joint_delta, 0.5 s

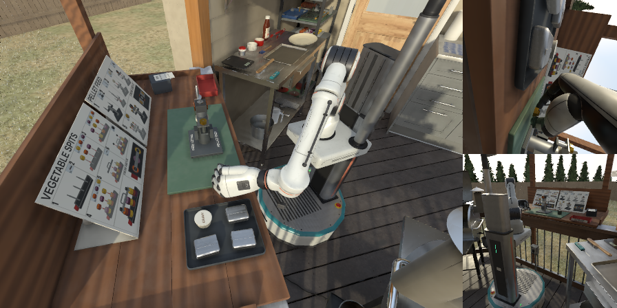R joints -40 35 93 -102 85 27, 667 178 986, 12 -88 -45, 99 13 0, 10, tips 21 44 177, 22 88 178, 9 62 92, -14 58 82, -30 58 74. Torso joints 492. Base. Camera 819 696 1649, -25 -66 -71, -94 35 0

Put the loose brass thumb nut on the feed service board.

R535444454645470504490t501507498i501494498m500501499r500502499l500500499 B500500500
